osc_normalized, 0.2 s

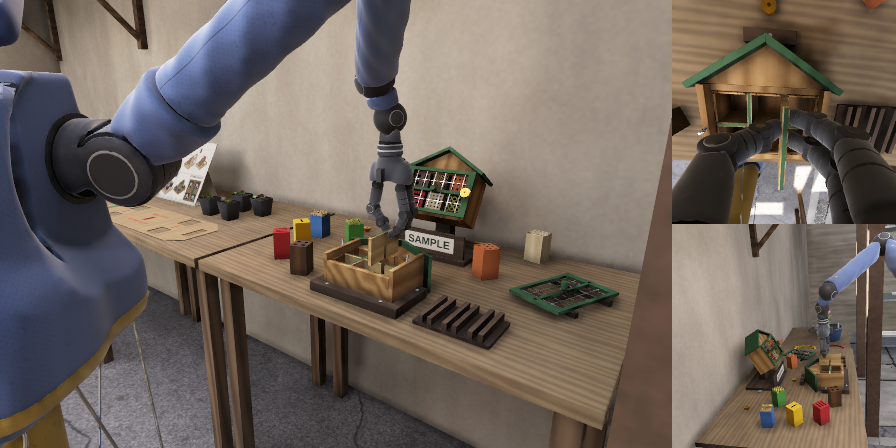R 397 -687 162, -2 -3 -100, -53 -84 3, 2, tips 0 -12 176, 15 12 178, -15 13 178. Base. Camera -649 -688 480, 95 12 -28, 13 -99 -1

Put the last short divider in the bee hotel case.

[0.003, 0.006, -0.036, -0.017, 0.009, 0.000, 1.00, 0.000, 0.000, 0.000, 0.000, 0.000, 0.000, 0.000, 0.000, 0.000, 0.000, 0.000, 0.001]
